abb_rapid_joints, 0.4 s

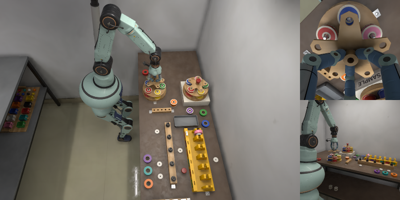R joints 6 3 130 2 38 -31, 326 -36 155, 0 0 -100, 92 39 0, 19, tips 0 -17 146, 16 10 146, -15 9 146. Torso joints 270. Base. Camera 242 -947 1290, 3 54 -84, 100 -5 0
MoveAbsJ [6.3,3.4,130.3,1.8,38.3,-30.8], vmax, fine, tool0;
g_MoveTo 19.0;
Set_thumb [0.0,-16.6,146.0];
Set_index [15.9,9.6,146.2];
Set_middle [-15.0,8.6,146.0];
Set_torso [270.1];
Set_base [0.0,0.0,0.0];

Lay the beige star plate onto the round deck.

MoveAbsJ [6.5,4.0,130.7,1.3,37.2,-30.6], vmax, fine, tool0;
g_MoveTo 4.4;
Set_thumb [0.0,-3.4,139.6];
Set_index [-1.2,-0.2,136.7];
Set_middle [1.6,-0.6,136.8];
Set_base [0.1,0.1,0.0];
